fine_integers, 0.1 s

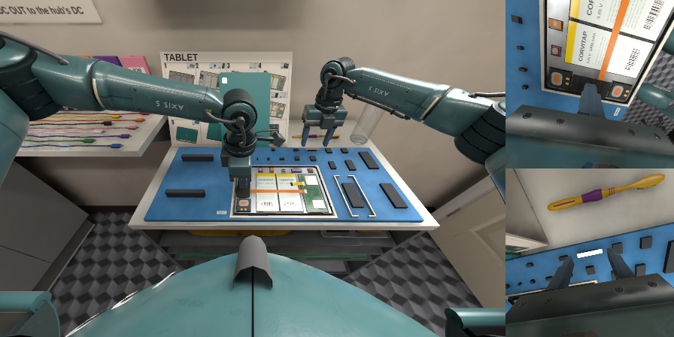R 564 -206 48, 0 0 -100, 0 -100 0, 62. L 399 26 35, 0 0 -100, -100 0 0, 0. Base. Head 0 46. Camera 110 0 389, 70 0 -72, 0 -100 0
56437,-20627,4827,-31398,45,22,6235,39944,2621,3461,-22148,22226,-18,0,0,0,0,1,7986

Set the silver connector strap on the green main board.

56507,-20675,3287,-31338,43,-74,6235,40856,3030,6968,-21927,21995,-527,1500,17,4,4,5,7983
